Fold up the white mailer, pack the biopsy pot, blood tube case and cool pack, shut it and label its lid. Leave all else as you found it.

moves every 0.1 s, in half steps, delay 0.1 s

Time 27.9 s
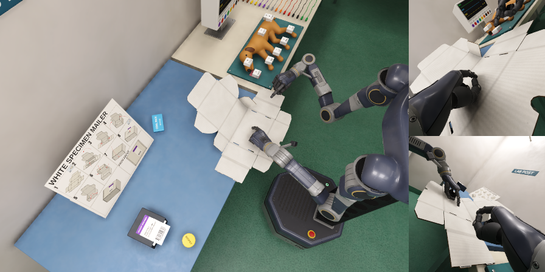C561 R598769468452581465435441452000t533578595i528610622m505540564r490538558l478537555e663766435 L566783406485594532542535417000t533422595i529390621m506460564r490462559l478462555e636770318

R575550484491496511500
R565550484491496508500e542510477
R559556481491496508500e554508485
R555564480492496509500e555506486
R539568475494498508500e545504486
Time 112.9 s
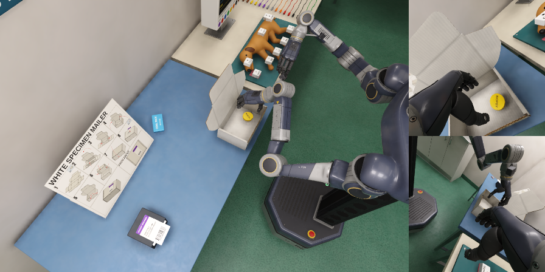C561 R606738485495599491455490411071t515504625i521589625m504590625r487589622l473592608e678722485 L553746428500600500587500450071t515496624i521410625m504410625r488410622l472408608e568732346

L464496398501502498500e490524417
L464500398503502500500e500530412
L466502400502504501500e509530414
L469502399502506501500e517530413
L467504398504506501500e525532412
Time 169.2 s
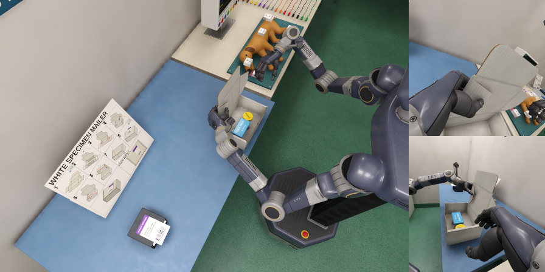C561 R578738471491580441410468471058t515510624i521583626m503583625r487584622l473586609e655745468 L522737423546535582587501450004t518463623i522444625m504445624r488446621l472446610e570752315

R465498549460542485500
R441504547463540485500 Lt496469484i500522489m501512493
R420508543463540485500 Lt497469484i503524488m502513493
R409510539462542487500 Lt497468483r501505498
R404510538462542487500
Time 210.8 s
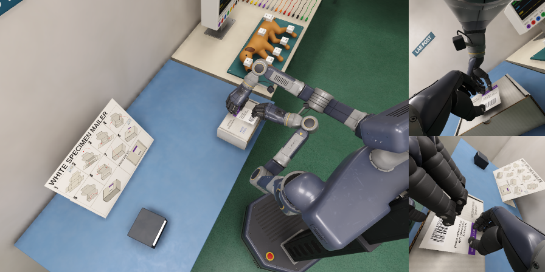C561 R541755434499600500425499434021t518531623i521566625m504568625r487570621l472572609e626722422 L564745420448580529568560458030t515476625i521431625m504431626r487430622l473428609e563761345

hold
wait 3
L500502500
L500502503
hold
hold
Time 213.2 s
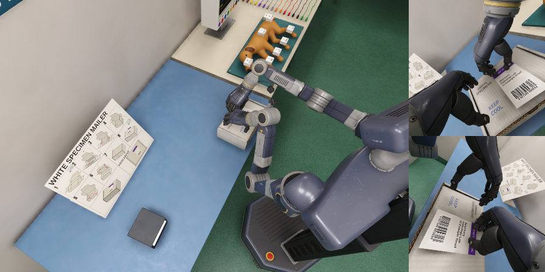C561 R541755434499600500425499434021t518530623i521566625m504568625r487570621l472572609e626722422 L538750408498600502578503438075t515498625i521408626m504408626r487407621l472406608e557760343

R506512499 L498528499
R506508499501500498500 L501524498
R506506499 L501524498m500499500
R506506499501500498500
R503506500 L503522497i501499500m500498501
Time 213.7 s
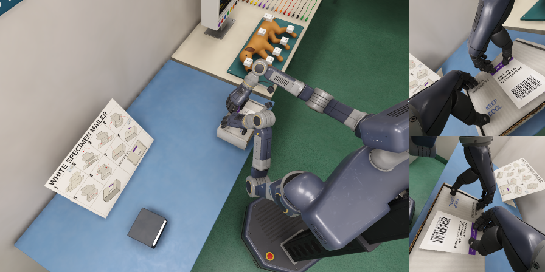C561 R541755434499600500424500435024t516528624i521566625m504569625r487570621l472572609e626723423 L537756408499600502578502437075t515498625i520408625m504409624r487407621l472406608e558763339

L501520498
Lm500497502
R504508501
R514510496500500497500
R526514493501500496500 Lt501500500
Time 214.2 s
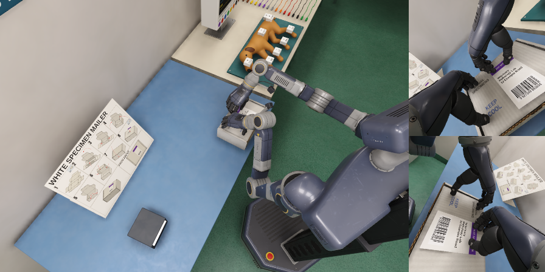C561 R542755433499600501424500435027t515527624i521567625m503570625r487570621l472572609e627723423 L537756408498600503578503437075t515499625i521409625m504410624r487407621l472406608e558763338

R535514485 Li501498500m499495502
R541514479 Li501497500
R541514479 Li500496500m499492502
R538514479 Lm499490502
R538514479 Lm499489502
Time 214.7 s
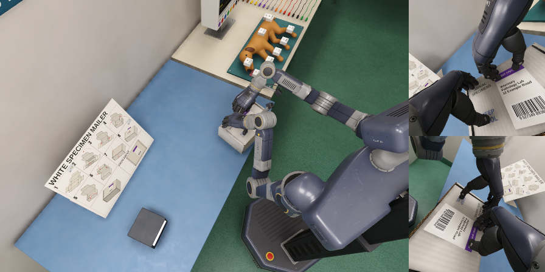C561 R549755430499600501424500436030t516526624i521571626m503571626r487570621l472572609e634729423 L537756408498600503577503437074t515499624i522408626m505413625r487407621l472406608e558763338

R539514480 Lm498487502
R538514482 Lm498486502
R538514479 Lt500499500m498484502
R538514479 Lm498484502
R532514483 Li499501500m498483502
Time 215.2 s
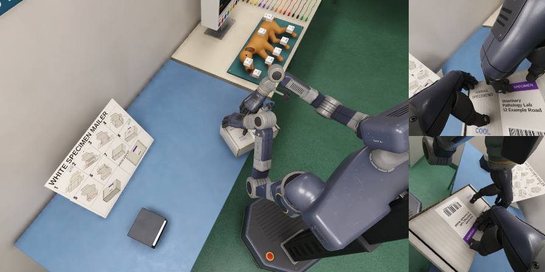C561 R558755424499600501424500436029t516528624i521571626m502572626r487570621l472572609e641735422 L537756408498600502577503437075t515499624i521406626m505412625r487407621l472406608e558763339

R522512489 Lm498482502
R511512496t500497500 Li500502500m497482501
R497502500500500500500 L497502500500500500500m497482501
Rt501496500 Lm497481501
Lm499493500
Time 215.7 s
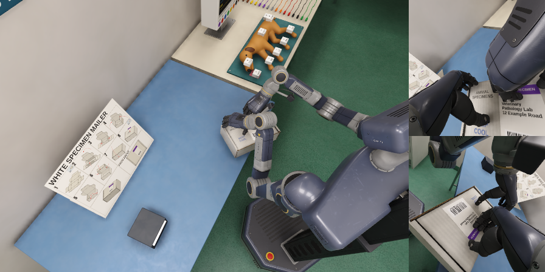C561 R560755423499600501424500435030t516524624i521568625m504569625r487570621l472572609e644738422 L537756409497600503577504437084t515500624i521408626m502394626r487407621l472406608e558763338

Ri500501500 Lm502510500
Rt498499500 Lm502514499
Rt499498500i500503500m500502500r500501500l500502500 Lt500498500m502506499r500501500l500501500
R506484502t498491500i499510500m500510500r500507500l500508500 L502484494t500490500i500508500m501496500r500510500l500509502
R511460506t499490500i499512500m500511500 L502460488t500487500i500511500r500512500l500510502
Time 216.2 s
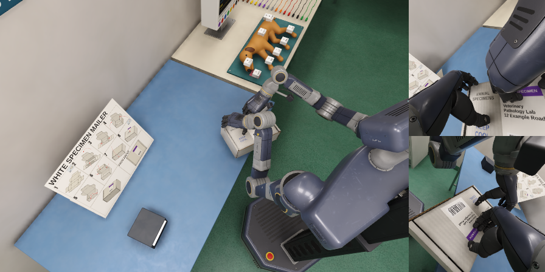C561 R560755423499600501424500435032t515522624i521570625m504570625r487571621l472573609e644738422 L537755408498600502578503437080t515499624i521408626m504400625r487408621l473407608e558763339

R514448511500502500500t500495500i500506500m500506500 L498446483t500488500i500511500r500512500l500508501
R517454514499504502500 L497452479502502501500t500499500i500499500m500502500r500495500l500498500
R519462515499504502500t500502500i500498500m500498500 L495456478502504501500t500497500i499500500m500506500r500493500l500494499e515488525
R519464518499506502500 L492458478502504501500i500505500m500503500r500504500l500503500e556490536
R529464531499510504500t500501500i500499500 L488454467503508503500i500504500m500509500r500505500l500505500e579486542
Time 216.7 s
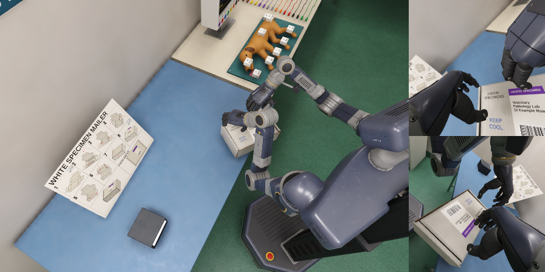C561 R565742427498600500422499438046t515516624i521577625m504577625r487577621l472579609e645732425 L535741403498600504576504435063t515486624i521419626m504399626r487414622l473413609e561759348

R545464552496518507500 L479448444505516504500t500497500i500505500m500511500r500505500l500505500e586476547
R558464568494526511500 L472448433505518504500m500511500r500504500l500504500e581460553
R563464575494528513500 L473458439503514505500m500511500e566450555
R558468571495526512500 L481472456502510504500m500512500e544456544
R547476556495522509500 L492486478m500512500e518478522
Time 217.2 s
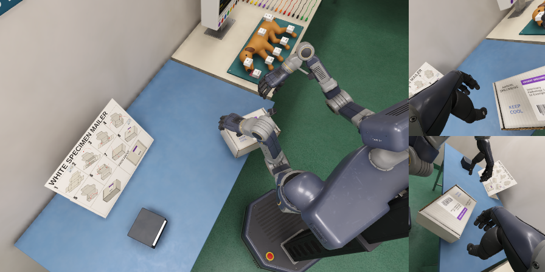C561 R578733444488599497411489455045t515517624i521577625m504577625r487577621l472579609e654732427 L530730390495600509567509426051t515484624i521423626m504413626r487422622l473420609e578751359

R529482537496514505500 Lt500497500i500502500m500499500e503494505
R511492515499506502500 Lt500499500i500500499m500503500
Li500499500
R500500497 Lt500501500i500499500m500505499
hold
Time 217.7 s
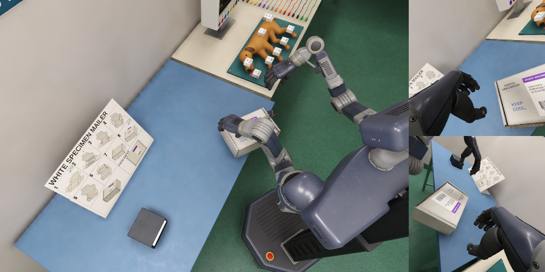C561 R583730451485599496408485463045t515517624i521577625m504577625r487577621l472579609e659732428 L529729389495600508566510426045t515482624i521423625m504422626r487423622l473421609e581748362

hold
L500500497
L501500496
hold
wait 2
R482510478501504498500t500505500i500495500m500496500r500495500l500495500 L517524496507516504500t500508500i500492500m500492500r500492500l500492500e528524469
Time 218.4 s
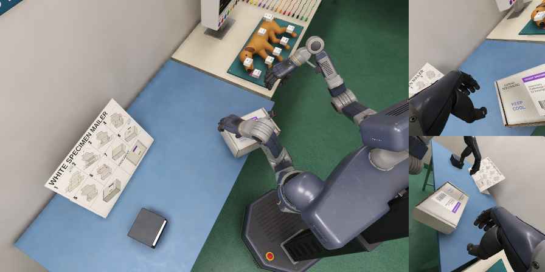C561 R583730451485599496408485463045t515517624i521577625m504577625r487577621l472579609e659732428 L529729389495600508566510426045t515483624i521423626m504423625r487423622l473421609e581748362

R464522455501508496500 L535548492514530509500t500516500i500484500m500484500r500484500l500487499e540556426
R456526446501510493500i500495500m500496500r500495500l500495500 L543554489517532511500m500486500
R455526448501512493500t500504500i500496500m500496500r500496500l500496500 L542554490515534510500
R457526452501510493500t500501500i500499500m499500500 L538554492514532509500l500497499
R463524457502508494500t501512498i500494499m500497500 L532548495513526506500
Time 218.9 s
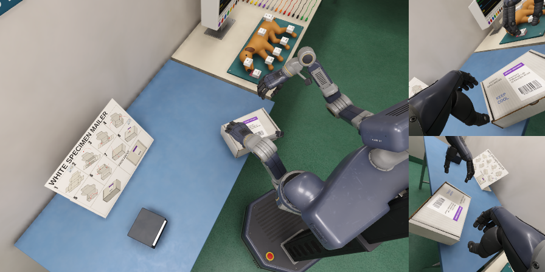C561 R573737439490599498405490471034t515522624i521570625m504571625r487570621l472573609e655736425 L539742388491597522542524413076t515498624i521408626m504408625r487407622l473408608e587762340

R469522462501508496500t501500500i500499500m500501500 L527542496512522505500
R471520463501508496500t501511498i500494499m500496499 L523538498511522506500
R465522458501508496500t499496501i500502500m500499500e484504494 L519538502509518505500
R452530445501512493500t499497501 L507542511506510502500
R450540441502514491500i500503501 L499540514
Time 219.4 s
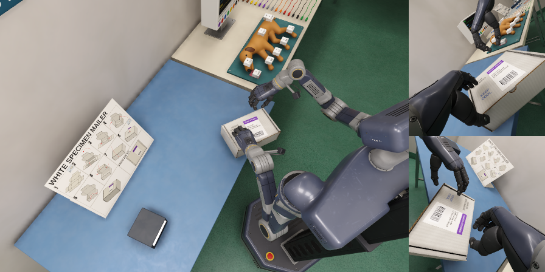C561 R563743428496600499402495479025t515528624i521567625m504569625r487570621l472572609e651739422 L545753388491594533524534409077t515499624i521407626m504408625r487407622l473406607e570770298

R460546451501510493500 L495534512
R476544470500506497500 L498526506
R490538487
R498528496 L501502498
R499514504500496500500 L502502501500498500500
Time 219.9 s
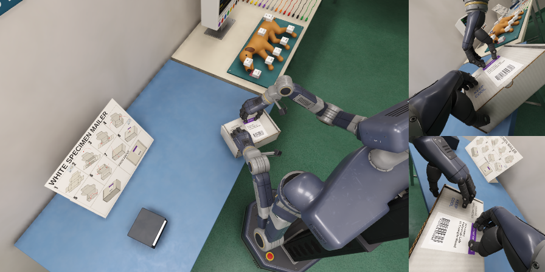C561 R555755419500600500401500485030t515525624i521569625m504569625r487570621l472572609e646744418 L544760391491594534523535409077t515499624i521407626m504407625r487407622l473406607e564767288

R495504509500492500500 L502500504500492500500
R489504514500486500500 L501500508500486500500m501501501
R482504519500480500500i500501500 L501500511500480500500
R475506524502474501500 L503502515498476499500t500498500
R473506527503472500500i500502500 L503502518498472499500
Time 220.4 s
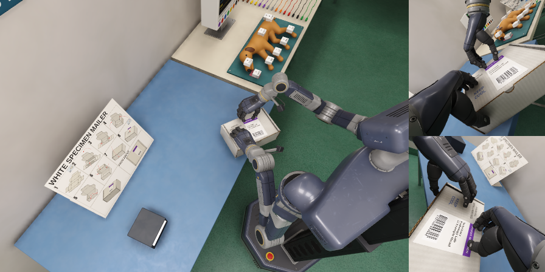C561 R551755423500600500404500471031t518523625i521569625m504569625r487570621l472572609e642739420 L544760393487594532536535414078t514501624i521407626m505407625r487407622l473406607e565769292

R472506528500470500500t496502499 L503502521500470500500t501497500
R470506527500468500500 L505502522500470500500t501497501m499501500
R470506524502468501500t495502499 L505502522498470499500t501496501
R472504521500472503500t497501500m500501501 L503502521498472499500t502496501m499502500
R478504518499476502500t500501500i500501500 L503500518500476500500t502498500m499501500r500501500l500501500
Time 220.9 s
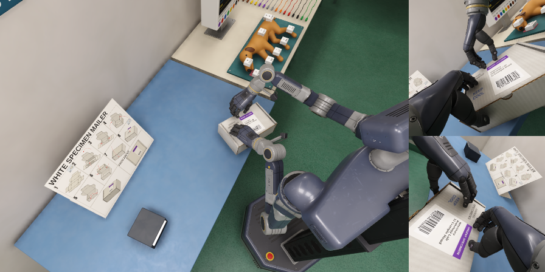C561 R544755429500600500415500447029t514525624i521568625m504568624r487570621l472572609e633731422 L545760398479594528557535426078t514500624i521407626m504406625r487407622l473406607e571770302

R481504513500480500500t501506499i500498500m500499500 L503500515500480500500t501495500i500502500r500505500l500504502
R488504508502486501500t501510498i500495499m500499500 L504500511500486500500t501490501i500504501m500502500
R493504505502492501500 L502502507t501489501i500505501m500503500
Rt500504500 L500506503498498499500t501492501i500502500m500502500
Rt500492502i500503501m500504501 L500510500t502492501i500503500m500503500r500501500l500501500
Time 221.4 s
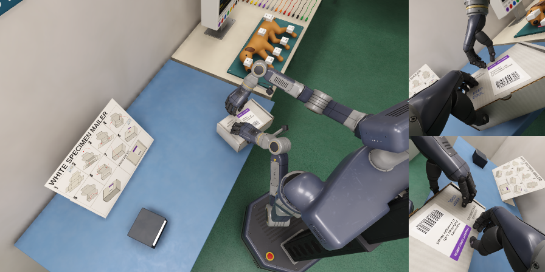C561 R540755432500600500423500437018t516533622i521566624m504566624r487570621l472572609e626724422 L545760401475594525566535434074t513497625i521409626m504406625r487412622l473410609e576770310

Ri500504501m500505501 L498514499t502491500i500504500m500504500
Rt500492502i500505502m500505502 Lt502492500i500504500
Rt499493501i500505501m500504501 L497512500498500499500
Rt499494501m500503501 Lt502494500i500503500m500504500
Rt499494500 Lt502496500i500502500
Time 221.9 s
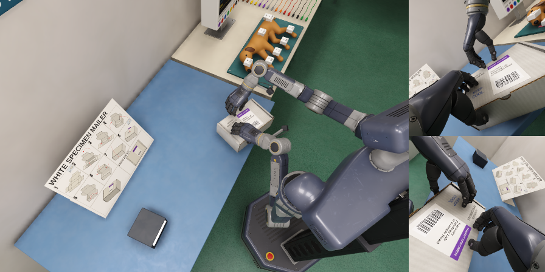C561 R540755432500600500423500437028t515526624i521569625m504570625r487570621l472572609e626724422 L545760401475593526566536434074t513496624i521409625m504405625r487412622l473411609e576770309

R500500500 L500500500500500500500
Lt502496501
Rt500499500
Rt500502500m499501501 Lt502493500i500504500m500504500r500503500l500502500
Rt500503500
Ri500501500 L498504499t501496500i500502500m500503500
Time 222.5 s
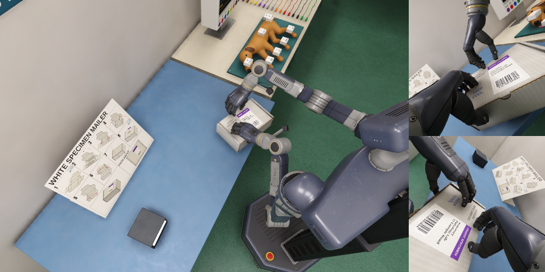C561 R540755432500600500423500437034t515521624i521571626m504570625r487570621l472572609e626724422 L545760401475593526566536434073t514496624i521410625m504408625r487413622l473411609e575771309

Rm500501501 L498510499t501497500
Ri500499500 L500514500t501498500
Ri500498500 L500518500i500500501m500502501
L498518499
Rm501500500 L497520500t501499501i500501500
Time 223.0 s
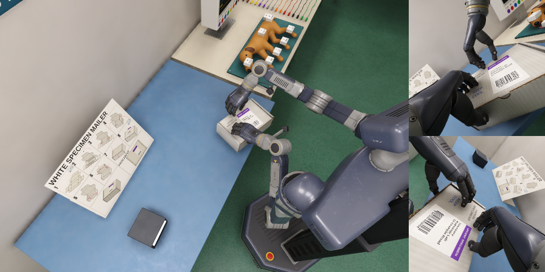C561 R540755432500600501423500437031t515524624i521570626m503570626r487570621l472572609e626724422 L545760401474592527566538435073t514496624i521410626m504407624r487415622l473413609e574770307

hold
L497522500
Li500501500
hold
hold
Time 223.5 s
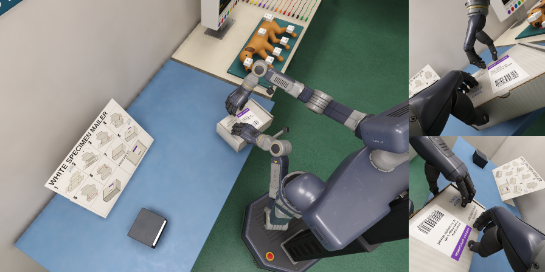C561 R540755432500600500423500436031t515524624i521570626m504570626r487570621l472572609e625724422 L545761401473592528565539435074t514497625i521409625m504407624r487414622l473413609e573770307

R508494499500506500500 L497522500
R517488498500514500500
R523492498500522500500m500499500
R523498498500528500500
R520502498498530499500 L497524500
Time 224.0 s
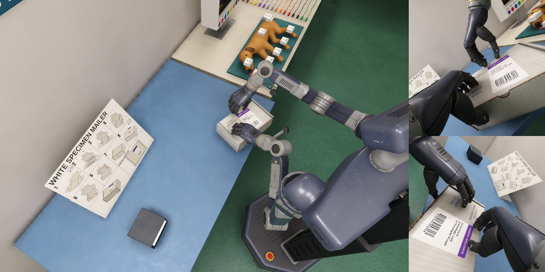C561 R544754432500600501415500447031t515524624i521570626m504570626r487569621l472572609e630727422 L545761401472592528565540435074t514497625i521409625m504406624r487414621l473413609e573771306

R520504498498528499500
R514512499500518500500
R506518499500508500500
R500514500
hold
